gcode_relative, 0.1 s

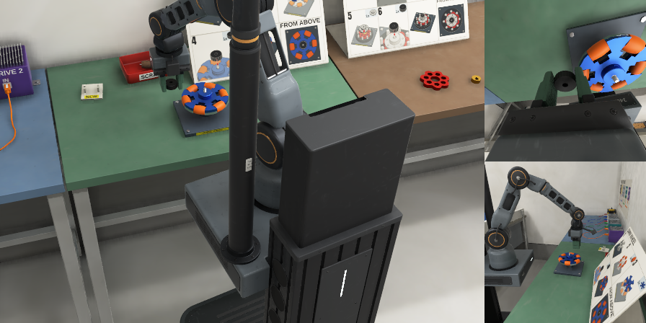R 474 101 111, 0 1 -100, -19 -98 -1, 33. Base. Camera -918 626 1207, 65 -35 -68, -46 -89 2

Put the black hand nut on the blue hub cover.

G91 G1 X-9.1 Y-17.6 Z9.1 A-0.1 B0.2 C0.9 S0.0
